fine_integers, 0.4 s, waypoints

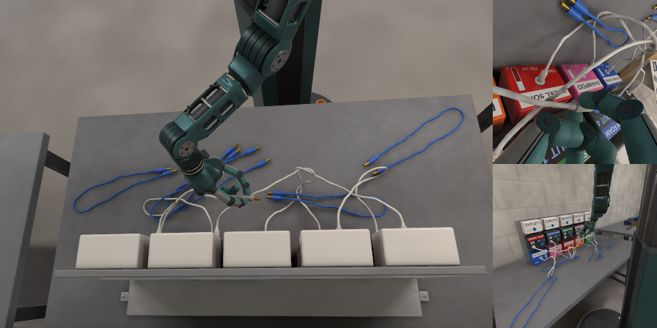R 295 -382 928, 64 43 -64, 31 62 72, 21, tips 0 29 107, 12 7 152, -11 7 152. Base. Camera 533 -398 1799, -33 8 -94, 51 85 -11
29517,-38223,92754,7624,23268,9013,2089,0,2941,10666,1195,690,15232,-1129,652,15221,0,0,0

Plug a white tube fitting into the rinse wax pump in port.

29082,-36881,95865,11428,22545,7931,1732,0,2935,10671,-845,-475,13913,975,-593,13827,-2,0,2
